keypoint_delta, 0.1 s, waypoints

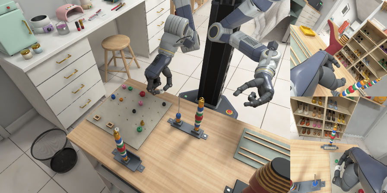R 15 480 490, 14 95 -27, -88 0 -47, 7, tips 18 31 107, 18 61 109, 6 45 65, -10 42 58, -22 41 52. L 287 478 434, -93 18 -32, -32 0 95, 21, tips 16 -21 125, 15 -72 125, 7 -44 74, -10 -40 66, -22 -39 60. Base. Camera 652, -7 71 70, 100 9 0

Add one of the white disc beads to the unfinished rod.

R550474490492500497505500505t500504498i501495498m500500500r500500501l501499501 L500500500498500505501500496t500501500i500500500m500500500r500499499l500500500 B500500500
